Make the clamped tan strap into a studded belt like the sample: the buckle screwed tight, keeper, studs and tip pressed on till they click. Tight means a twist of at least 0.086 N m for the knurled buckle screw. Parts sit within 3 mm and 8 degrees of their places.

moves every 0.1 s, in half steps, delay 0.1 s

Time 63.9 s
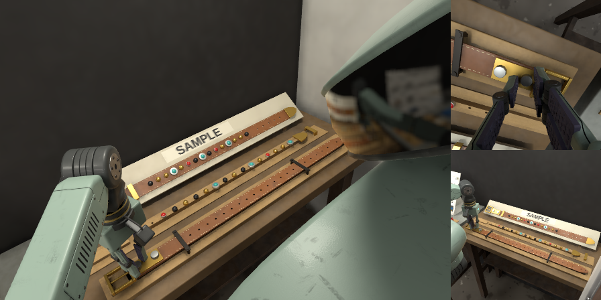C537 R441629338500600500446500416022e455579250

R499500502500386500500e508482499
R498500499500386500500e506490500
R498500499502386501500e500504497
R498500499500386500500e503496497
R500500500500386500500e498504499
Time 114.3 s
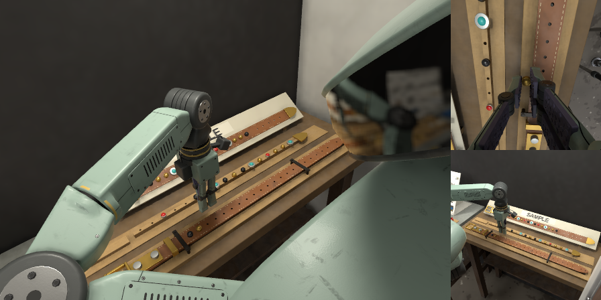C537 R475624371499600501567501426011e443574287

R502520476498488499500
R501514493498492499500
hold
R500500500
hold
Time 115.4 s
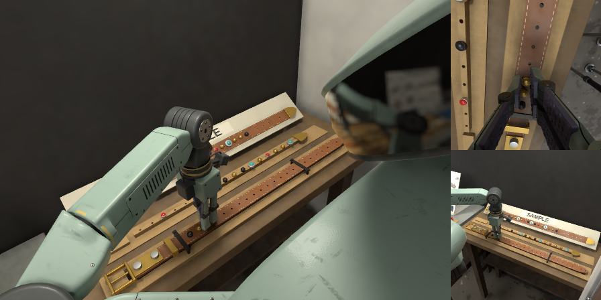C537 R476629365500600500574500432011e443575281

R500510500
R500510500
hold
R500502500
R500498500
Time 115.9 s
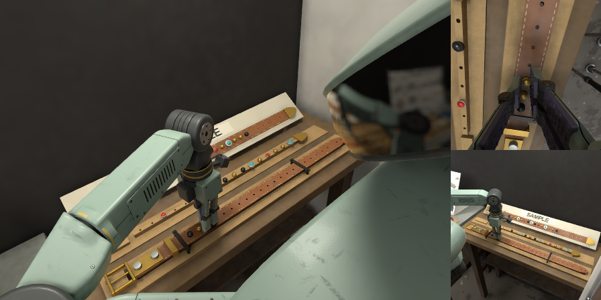C537 R476631365500600500574500432011e443576281

R500496500
hold
hold
R500498500500500500515
R500500500500500500508
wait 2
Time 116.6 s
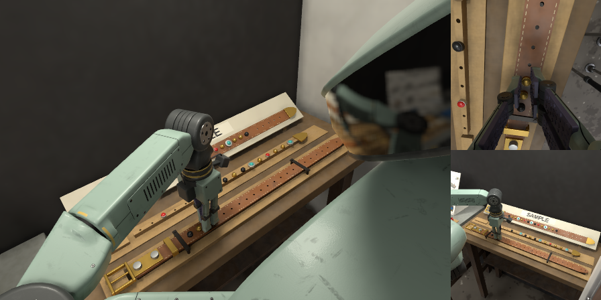C537 R476631365500600500574500432013e443576281

hold
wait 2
R500488500
R500478503500500500512
R501470514500502500500
R504472532500506500500
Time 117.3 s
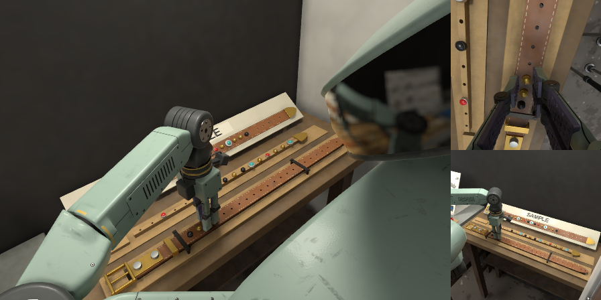C537 R476629365500600500574500432019e443575281

R507478563500510500500
R509488586500512500500
R511496598500512500500
R513502600502512501500
R512508594502512501500
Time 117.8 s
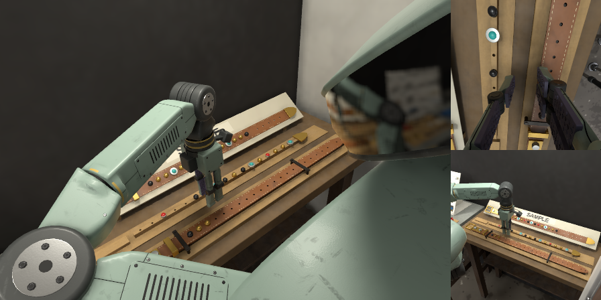C537 R477624382500600500568499427031e443572299

R508516580502510501500
R504522554502510501500
R502522525502508501500
R502514507
hold
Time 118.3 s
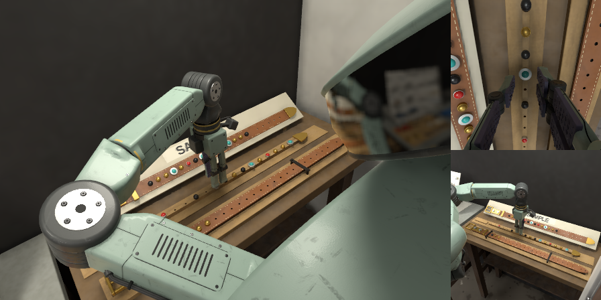C537 R479628399500600499561500421031e444573316

hold
hold
R499510502
R499522502
R500526500
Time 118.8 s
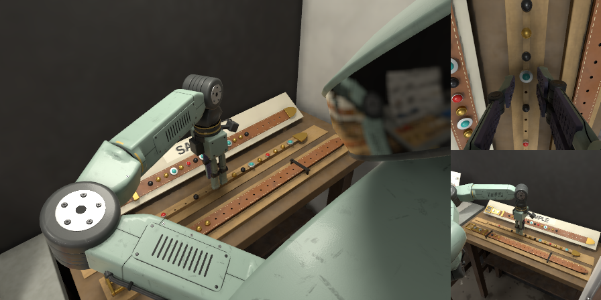C537 R479629399500600500561500420031e444574316

R501522498
R500512500
hold
hold
R500500500500500500469
hold
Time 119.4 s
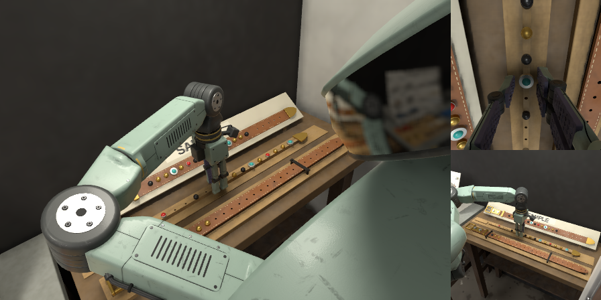C537 R479633399500600500561500420031e443576316

hold
hold
hold
hold
hold
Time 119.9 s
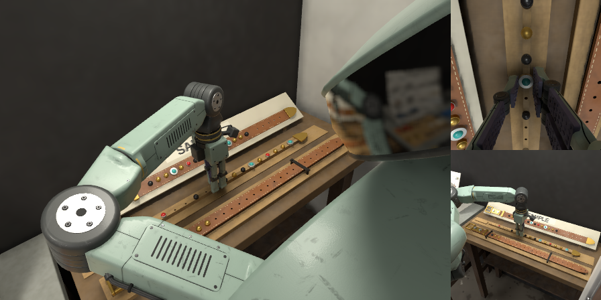C537 R479633399500600500561500420020e443576316

hold
hold
hold
R500490500
R500478497
R501464490
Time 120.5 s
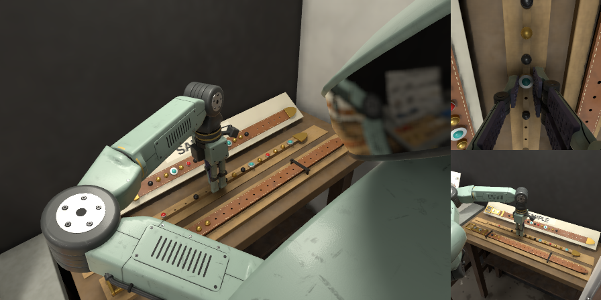C537 R479633399500600500561500420020e443576316

R502456476
R501460449
R502474426
R501488409
R503498403e497498408
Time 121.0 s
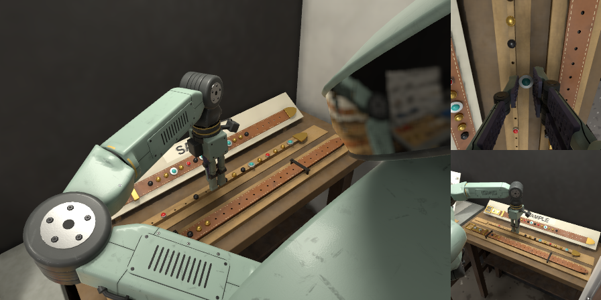C537 R480624392499600501561501420020e443572307

R504510409
R504518427
R502522452
R501520474
R501514490498500499500
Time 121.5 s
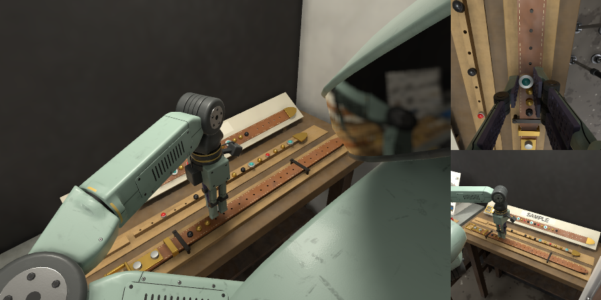C537 R481626370499600501561501420020e443573288

hold
hold
hold
R500504500
R499508502
R499512502
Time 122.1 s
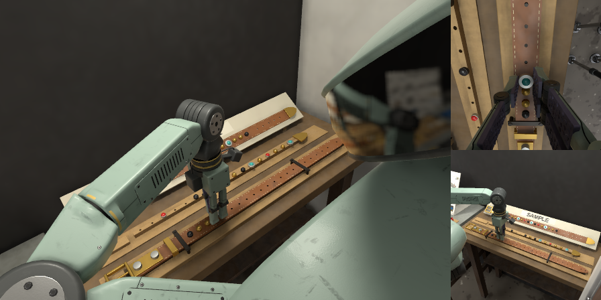C537 R481628368500600500561500421020e442574287

R502512501
R503512500
R500510500
R500508500
hold
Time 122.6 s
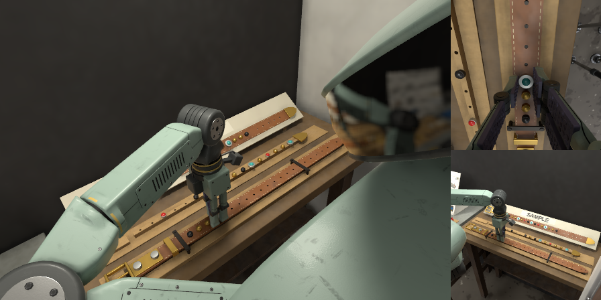C537 R481631368500600500561500420020e442575287

R500502500
R500498500
hold
R500496500
hold
hold
R500498500500500500515
R500500500500500500507
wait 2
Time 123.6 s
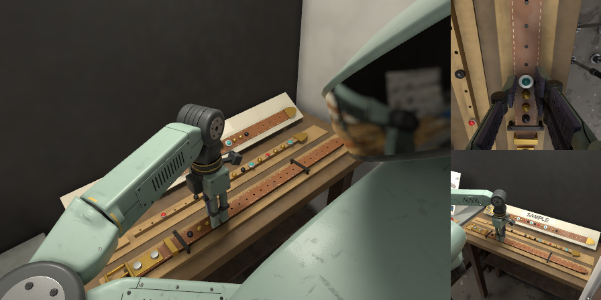C537 R481631368500600500561500420027e442576287

R500500500
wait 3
R500488500
R502474504500500500496
R506466524
R514470548
R522480579500498500500
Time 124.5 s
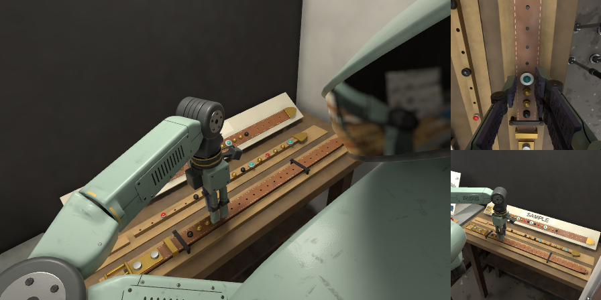C537 R481627370500600500561500420023e443574289

R530492598500496500500e500508615
R532498608e505518624
R532502614502496501500e516510621
R530508607
R528516591503498500500
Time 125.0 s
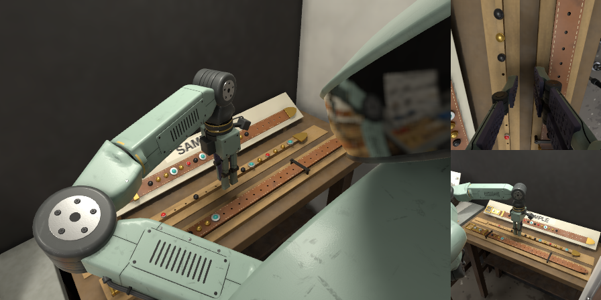C537 R487624392500600499562499422023e444573317

R520522564503498500500
R508524533
R502516510
hold
hold
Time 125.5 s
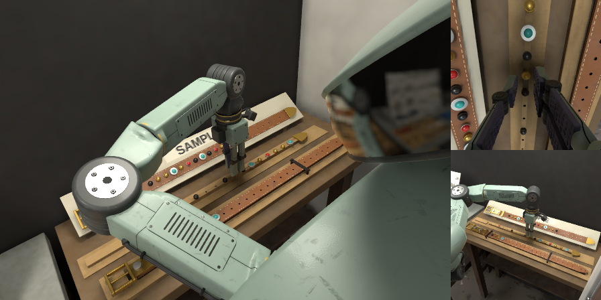C537 R492628409500600500564500423023e448575330

hold
R500510500
R500522500
R500526500
R500522500
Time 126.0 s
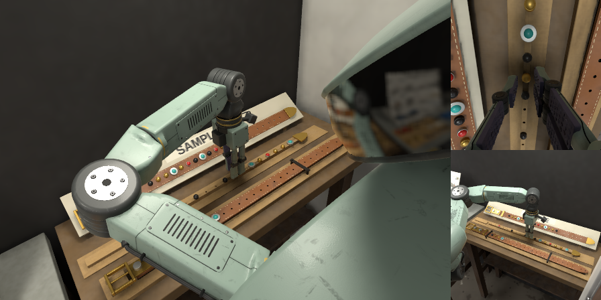C537 R492631409500600500564500423023e448576330

R500512500
R500506500
hold
R500500500500498500477
hold
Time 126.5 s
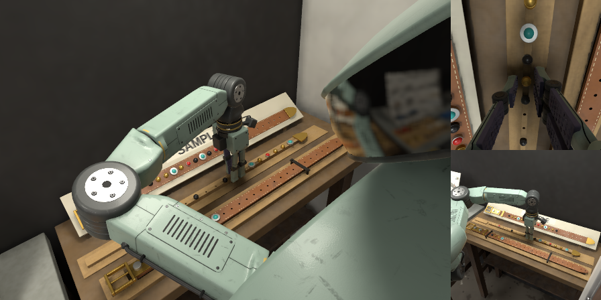C537 R492634409500600500564500423023e447577330

hold
hold
hold
hold
hold
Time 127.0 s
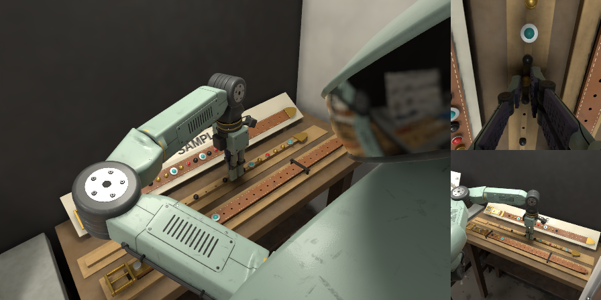C537 R492634409500600500564500423012e447577330

hold
hold
hold
R500488500
R500474497
R497458485500498500500
